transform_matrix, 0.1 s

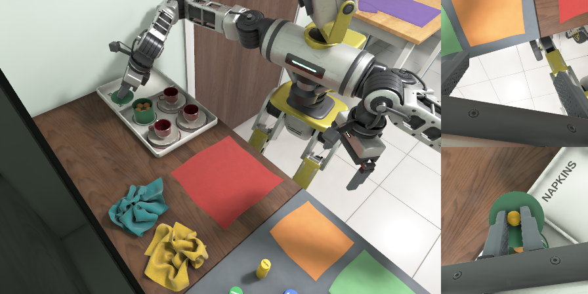R 407 -468 119, 36 -43 -83, -77 -64 0, 17. L 303 218 222, 0 0 -100, -63 -78 0, 110. Base. Camera 813 236 750, -53 -38 -76, -63 78 5
right matrix: 0.528 -0.771 0.357 0.407 -0.639 -0.637 -0.431 -0.468 0.560 0.000 -0.829 0.119; gripper: 0.017
left matrix: 0.777 -0.629 -0.002 0.303 -0.629 -0.777 0.003 0.218 -0.003 -0.001 -1.000 0.222; gripper: 0.110
base: 0.000 0.000 0.000

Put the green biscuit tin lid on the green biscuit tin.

right matrix: 0.529 -0.771 0.353 0.388 -0.641 -0.636 -0.429 -0.446 0.556 0.000 -0.831 0.114; gripper: 0.012
left matrix: 0.778 -0.629 -0.001 0.303 -0.629 -0.778 0.003 0.218 -0.002 -0.001 -1.000 0.222
